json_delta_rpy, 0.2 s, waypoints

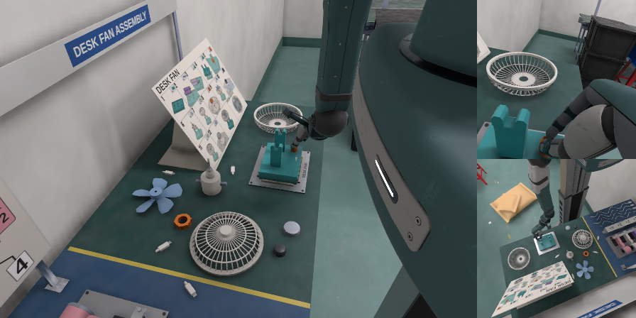R 174 -492 69, 44 -19 -88, -39 -92 0, 0, tips 16 36 124, 16 55 125, 6 44 69. Base. Camera 222 256 608, 13 -77 -63, -99 -14 -4

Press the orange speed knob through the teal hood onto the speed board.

{"arm": {"position": {"x": 0.0, "y": 0.1, "z": 0.8}, "rotation": {"roll": 0.0, "pitch": -0.1, "yaw": 0.1}, "thumb": {"thumb_x": 0.0, "thumb_y": 5.0, "thumb_z": -2.0}, "index": {"index_x": 1.0, "index_y": -4.9, "index_z": -2.1}, "middle": {"middle_x": 0.0, "middle_y": 0.0, "middle_z": -3.0}}}
